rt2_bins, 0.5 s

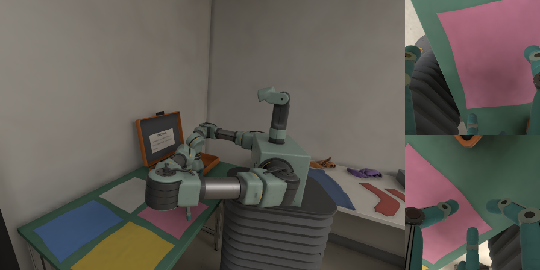R 389 -94 85, 0 0 -100, -100 3 0, 45, tips 0 -30 146, 26 15 146, -27 16 146. L 393 92 86, 0 1 -100, 100 -3 0, 142, tips 0 82 147, 71 -41 147, -71 -41 147. Base. Camera 210 775 622, 16 -95 -28, -98 -17 4

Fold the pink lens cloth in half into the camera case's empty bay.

0 128 131 128 128 128 129 174 128 128 128 128 128 128 128 128 128 128 131 128 128 128 128 0 128 128 128 128 128 128 128 128 128 149 211 87
